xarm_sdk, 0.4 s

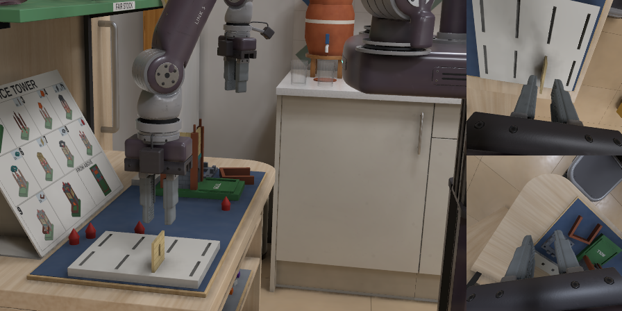R 420 -236 209, 1 0 -100, -76 65 -1, 32. L 410 458 108, 0 -1 -100, -100 1 0, 24. Base. Camera 112 1452 467, 18 -95 -25, -98 -19 2
right.set_servo_cartesian([420.1, -235.9, 208.8, -179.5, 0.2, -130.2])
right.set_gripper_position(290)
left.set_servo_cartesian([410.3, 457.8, 107.6, 180.0, -0.4, -90.3])
left.set_gripper_position(219)
base.move(0.0, 0.0, 0.0)

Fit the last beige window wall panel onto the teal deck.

right.set_servo_cartesian([420.3, -236.1, 208.6, -179.5, 0.3, -130.2])
left.set_servo_cartesian([410.1, 461.4, 101.8, 180.1, 0.0, -89.6])
